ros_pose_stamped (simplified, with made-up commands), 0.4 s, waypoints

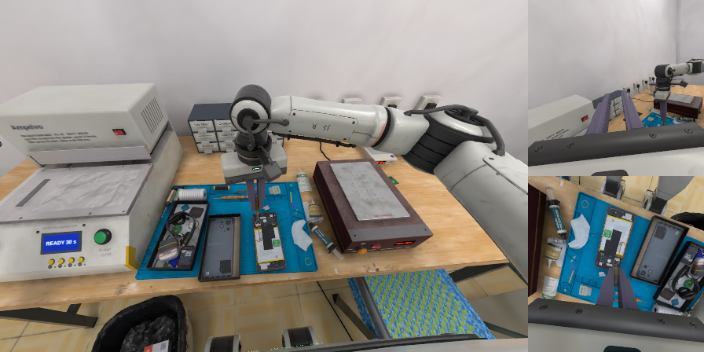R 424 -11 94, 0 0 -100, -16 99 0, 9. L 377 344 355, 73 -68 1, -68 -73 0, 24. Base. Head -5 46. Camera 150 -7 481, 69 -6 -72, -9 -100 0
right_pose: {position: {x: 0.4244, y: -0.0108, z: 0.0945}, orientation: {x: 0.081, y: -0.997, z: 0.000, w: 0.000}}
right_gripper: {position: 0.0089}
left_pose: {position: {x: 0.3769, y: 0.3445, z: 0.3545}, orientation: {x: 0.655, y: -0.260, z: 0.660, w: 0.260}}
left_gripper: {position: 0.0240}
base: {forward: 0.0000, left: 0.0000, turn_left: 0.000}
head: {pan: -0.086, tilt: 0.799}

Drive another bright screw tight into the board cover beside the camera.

right_pose: {position: {x: 0.4234, y: -0.0114, z: 0.0915}, orientation: {x: 0.222, y: -0.975, z: 0.000, w: 0.000}}
right_gripper: {position: 0.0000}
left_pose: {position: {x: 0.3769, y: 0.3446, z: 0.3544}, orientation: {x: 0.655, y: -0.260, z: 0.660, w: 0.260}}
